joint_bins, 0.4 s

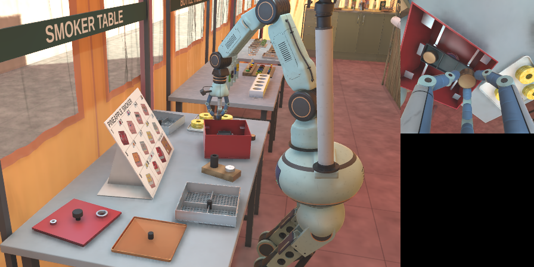R joints 31 16 115 7 41 37, 359 -217 160, 1 0 -100, 30 -96 0, 32, tips 0 -24 146, 21 12 146, -21 12 146. Torso joints 270. Base. Camera 46 1593 785, 20 -91 -37, -97 -22 2

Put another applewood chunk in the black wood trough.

140 121 147 134 116 118 31 128 128 128 128 128 128 128 128 128 128 128 128 128
